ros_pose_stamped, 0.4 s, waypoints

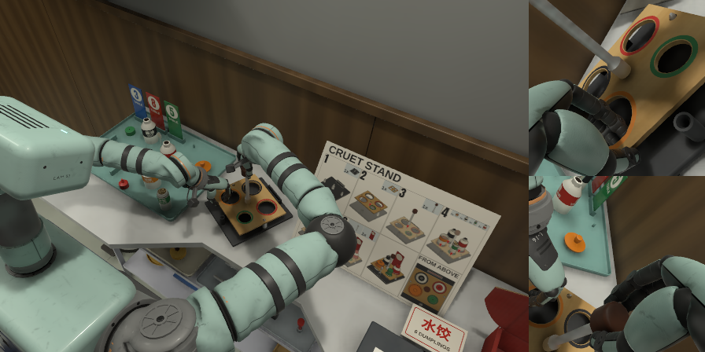R 556 -11 977, 0 -1 -100, 60 80 -1, 23, tips 12 21 104, 18 57 105, 3 57 105. L 513 56 844, 0 0 -100, -91 42 0, 9, tips 13 -28 104, 17 -49 105, 4 -50 105. Base. Camera -34 -464 1765, 56 38 -74, 56 -83 0
right_pose: {position: {x: 0.5559, y: -0.0108, z: 0.9772}, orientation: {x: 0.318, y: 0.948, z: -0.003, w: 0.000}}
right_gripper: {position: 0.0233}
right_thumb: {thumb_x: 0.0124, thumb_y: 0.0215, thumb_z: 0.1042}
right_index: {index_x: 0.0183, index_y: 0.0574, index_z: 0.1052}
right_middle: {middle_x: 0.0034, middle_y: 0.0574, middle_z: 0.1054}
left_pose: {position: {x: 0.5129, y: 0.0560, z: 0.8437}, orientation: {x: -0.538, y: 0.843, z: -0.001, w: 0.002}}
left_gripper: {position: 0.0087}
left_thumb: {thumb_x: 0.0129, thumb_y: -0.0285, thumb_z: 0.1038}
left_index: {index_x: 0.0175, index_y: -0.0493, index_z: 0.1053}
left_middle: {middle_x: 0.0036, middle_y: -0.0502, middle_z: 0.1052}
base: {forward: 0.0000, left: 0.0000, turn_left: 0.000}

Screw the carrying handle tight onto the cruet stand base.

right_pose: {position: {x: 0.5573, y: -0.0106, z: 0.9767}, orientation: {x: 0.671, y: 0.742, z: 0.000, w: 0.000}}
right_gripper: {position: 0.0083}
right_thumb: {thumb_x: 0.0129, thumb_y: 0.0300, thumb_z: 0.1023}
right_index: {index_x: 0.0176, index_y: 0.0501, index_z: 0.1033}
right_middle: {middle_x: 0.0036, middle_y: 0.0536, middle_z: 0.1044}
left_pose: {position: {x: 0.5130, y: 0.0561, z: 0.8435}, orientation: {x: -0.537, y: 0.843, z: 0.000, w: 0.002}}
left_gripper: {position: 0.0000}
left_thumb: {thumb_x: 0.0142, thumb_y: -0.0445, thumb_z: 0.0978}
left_index: {index_x: 0.0173, index_y: -0.0368, index_z: 0.1002}
left_middle: {middle_x: 0.0038, middle_y: -0.0461, middle_z: 0.1037}
base: {forward: 0.0000, left: -0.0002, turn_left: 0.000}
